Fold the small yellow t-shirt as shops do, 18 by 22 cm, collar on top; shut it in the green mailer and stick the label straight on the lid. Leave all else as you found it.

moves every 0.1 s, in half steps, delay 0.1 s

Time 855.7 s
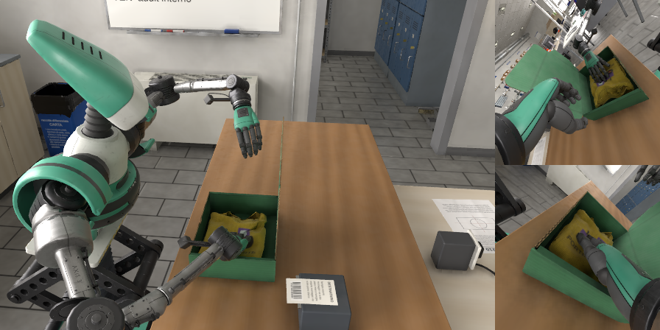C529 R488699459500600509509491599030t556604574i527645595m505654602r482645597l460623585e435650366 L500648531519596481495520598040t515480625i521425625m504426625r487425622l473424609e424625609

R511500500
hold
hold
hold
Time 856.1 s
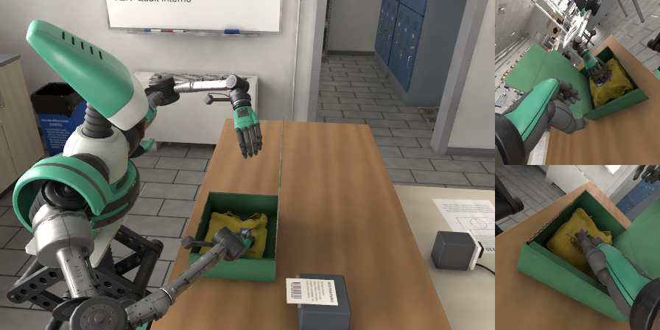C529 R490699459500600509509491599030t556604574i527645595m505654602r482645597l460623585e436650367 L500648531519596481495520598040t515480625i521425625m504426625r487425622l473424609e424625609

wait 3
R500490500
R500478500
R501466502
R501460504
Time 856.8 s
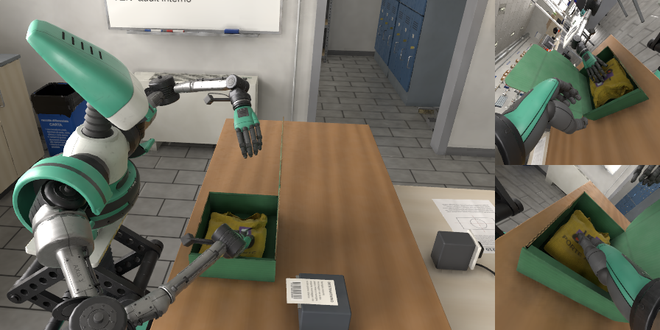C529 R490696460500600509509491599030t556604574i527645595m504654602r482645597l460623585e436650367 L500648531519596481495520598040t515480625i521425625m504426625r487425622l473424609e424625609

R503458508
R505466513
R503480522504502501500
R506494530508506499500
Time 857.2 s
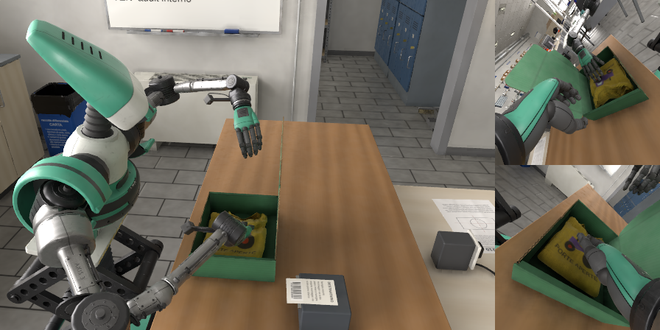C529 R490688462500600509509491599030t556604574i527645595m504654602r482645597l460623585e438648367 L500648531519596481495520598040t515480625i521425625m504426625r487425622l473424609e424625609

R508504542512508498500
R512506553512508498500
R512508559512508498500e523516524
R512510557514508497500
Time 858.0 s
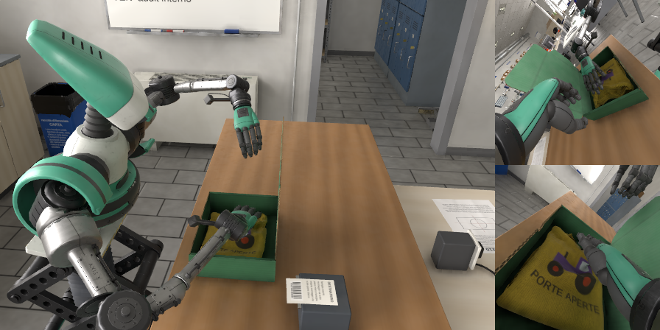C529 R495692481504597525518475595030t556604574i527645595m504654602r482645597l460623585e444655375 L500648531519596481495520598040t515480625i521425625m504426625r487425622l473424609e424625609

R504540511
R503540508
R501532504
R500524500
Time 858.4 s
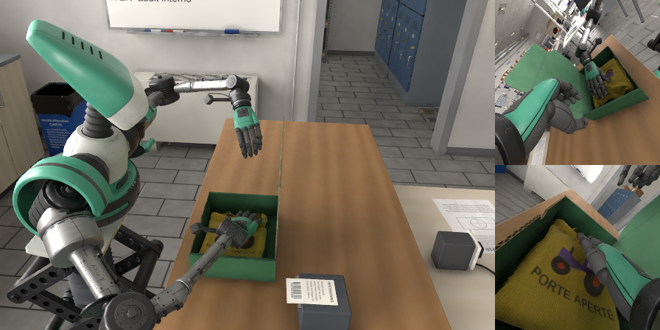C529 R496700483504597525518475595030t556604574i527645595m504654602r482645597l460623585e445658378 L500648531519596481495520598040t515480625i521425625m504426625r487425622l473424609e424625609

R500512500
R498504501
hold
hold
hold
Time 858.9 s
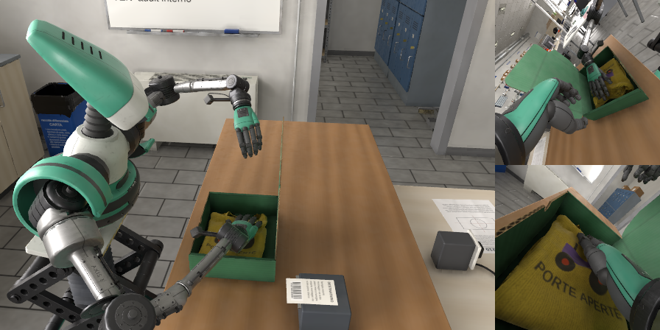C529 R496702483504597525518475595030t556604574i527645595m504654602r482645597l460623585e444660378 L500648531519596481495520598040t515480625i521425625m504426625r487425622l473424609e424625609

R499490498
R497480499
R497470497
R494464496
R492462496
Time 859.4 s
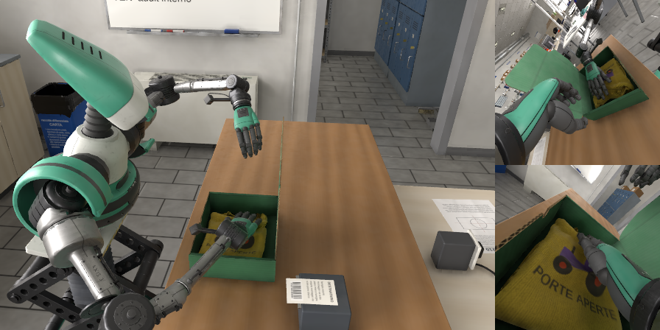C529 R495699483504597525518474595030t556604574i527645595m504654602r482645597l460623585e444658377 L500648531519596481495520598040t515480625i521425625m504426625r487425622l473424609e424625609

R491466499500498500500e501482491
R489478500500490500500
R487488498500478500500
R485494499500472500500
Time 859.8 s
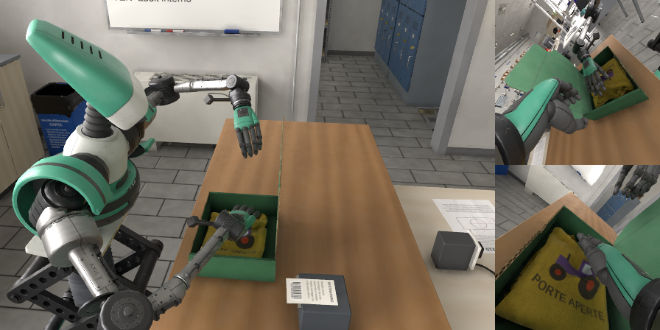C529 R493692482504597525516475595030t556604574i527645595m504654602r482645597l460623585e445655376 L500648531519596481495521598040t515480625i521425625m504426625r487425622l473424609e424624609

R485496501498470501500
R485498501498472501500
R485498501498472501500
R484498501498474501500
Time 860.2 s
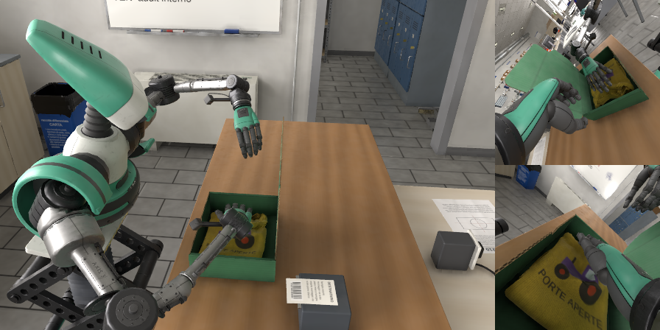C529 R490692482499597525496475597030t556604574i527645595m504654602r482645597l460623585e447656378 L500648531519596481495520598040t515480625i521425625m504426625r487425622l473424609e424624609

R485502501500478500500
R489516504500488500500
R489530506
R489540506
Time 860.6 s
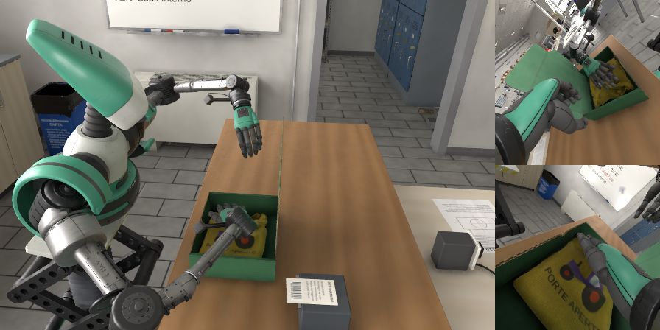C529 R487693483495597524481476595030t556604574i527645595m504654602r482645597l460623585e448657381 L500648531519596481495520598040t515480625i521425625m504426625r487425622l473424609e424624609

R491540505
R495534504
R497524503
R497514503e503500501
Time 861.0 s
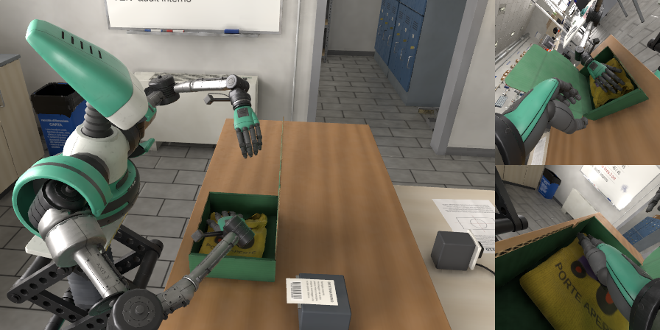C529 R486701484495597523482476595030t556604574i527645595m504654602r482645597l460623585e447660382 L500648531519596481495520598040t515480625i521425625m504426625r487425622l473424609e424625609

hold
hold
hold
hold
R502488499
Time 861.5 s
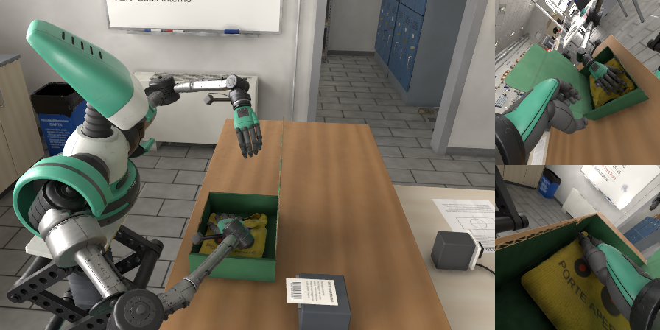C529 R485702484495597524482476595030t556604574i527645595m504654602r482645597l460623585e447660382 L500648531519596481495520598040t515480625i521425625m504426625r487425622l473424609e424625609

R502474499
R501460497
R501450496
R502442493
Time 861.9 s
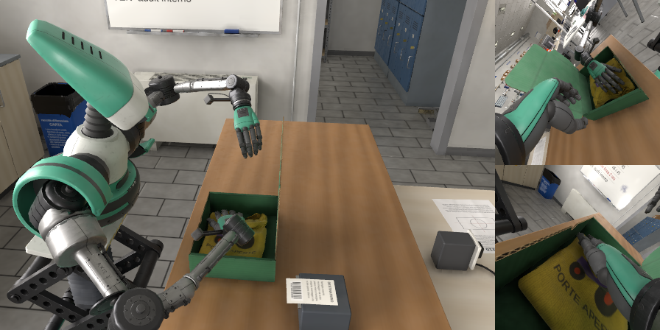C529 R485698484495597524482476595030t556604574i527645595m504654602r482645597l460623585e448659381 L500648531519596481495520598040t515480625i521425625m504426625r487425622l473424609e424625609

R502438489
R500440481501506502500
R499446473500510500500
R495452461500514500500e479468463
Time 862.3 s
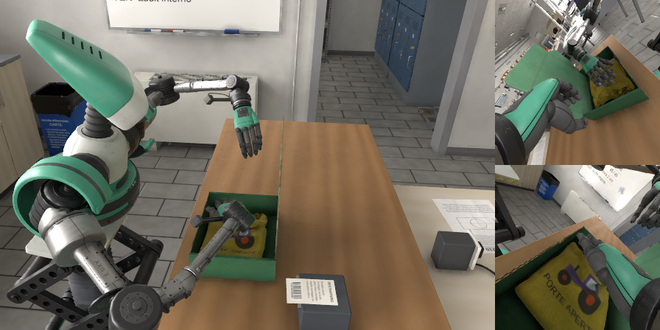C529 R486686482496597524483476596030t556604574i527645595m504654602r482645597l460623585e448655379 L500648532519596481495521598040t515480625i521425625m504426625r487425622l473424609e424625609

R494454451498514501500
R493456439498514501500
R493458432501514502500
R494462428501514502500
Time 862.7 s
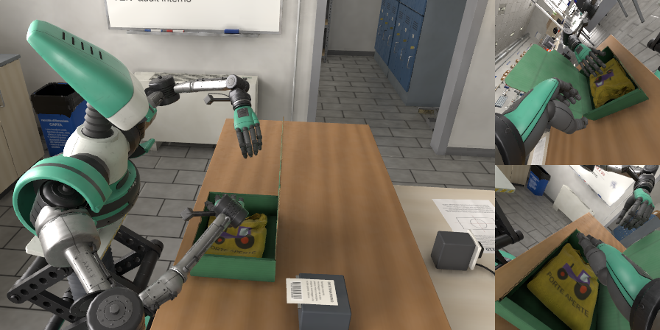C529 R485676472498597524493476597030t556604574i527645595m504654602r482645597l460623585e442648370 L500648531519596481495521598040t515480625i521425625m504426625r487425622l473424609e424625609

R494464428500512500500
R495464430500512500500
R494462434501512502500
R497462436504512501500
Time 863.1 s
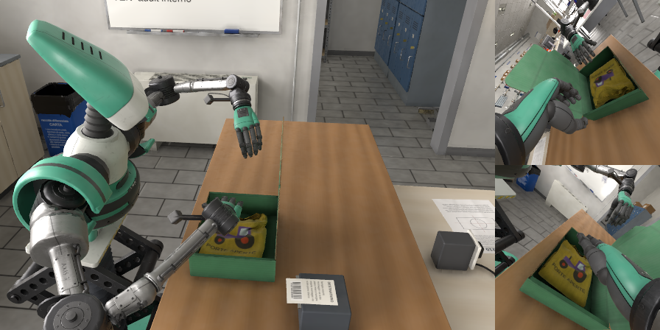C529 R484668457500597525502475597030t556604574i527645595m504654602r482645597l460623585e430642361 L500648531519596481495521598040t515480625i521425625m504426625r487425622l473424609e424625609

R497464437508510499500
R499466437513508500500
R503466435513508500500
R505466435513508500500
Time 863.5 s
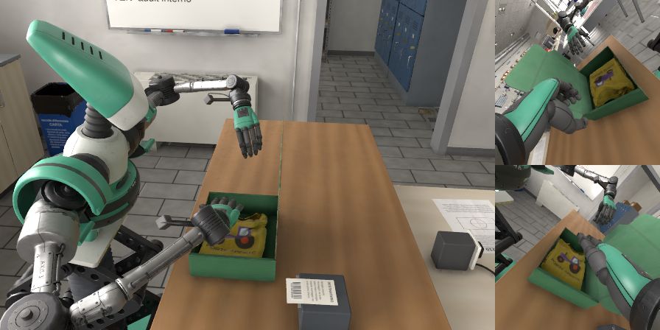C529 R483660444503595530509470595030t556604574i527645595m504654602r482645597l460623585e417636356 L500648531519596481495521598040t515480625i521425625m504426625r487425622l473424609e424625609

R505468437513506500500
R506472443510506499500
R504476452508506499500
R502482463506504500500
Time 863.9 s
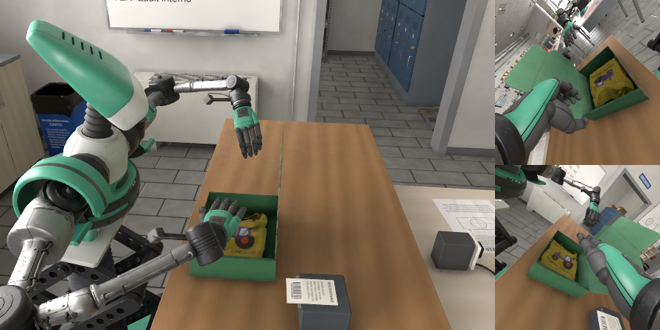C529 R484654431506592538514461591030t556604574i527645595m504654602r482645597l460623585e407630354 L500648531519596481495521598040t515480625i521425625m504426625r487425622l473424609e424625609

R501488472504504501500
R501494485
hold
hold
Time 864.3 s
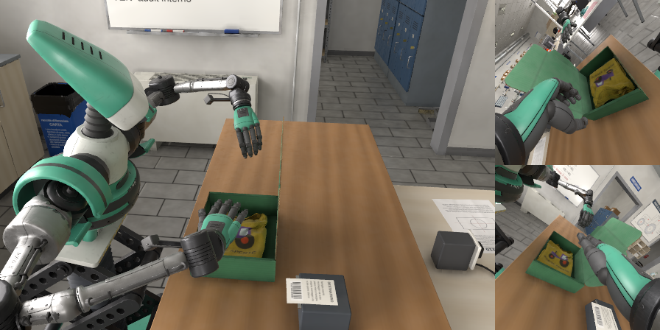C529 R485651425507591541516458589030t556604574i527645595m504654602r482645597l460623585e403627353 L500648531519596481495521598040t515480625i521425625m504426625r487425622l473424609e424625609

Ri500498502
Rt510492504i499494507m500498503
Rt522467520i497483516m500487511r501495506l501499501
Rt514437538i495472522m500470519r503484514l503495507
Rt481414545i496473519m500464519r504476518l508488513
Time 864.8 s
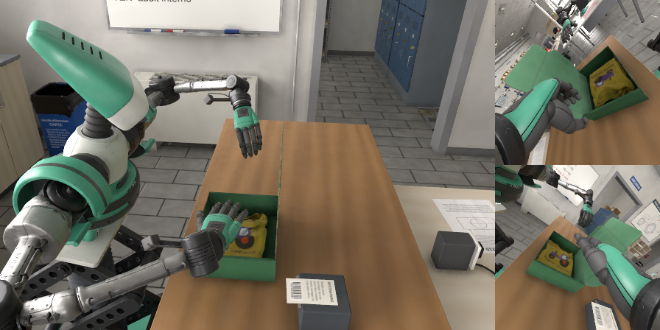C529 R485651425507591541516458589034t565595580i526639603m504650606r482644598l460622585e404627353 L500648531519596481495520598040t515480625i521425625m504426625r487425622l473424609e424625609

Rt442413531m500467512r504476516l509486513
Rt445442514i499487507r502483509l507490509
Rt465468500m500490502r501485506l504493505
Rl502497502
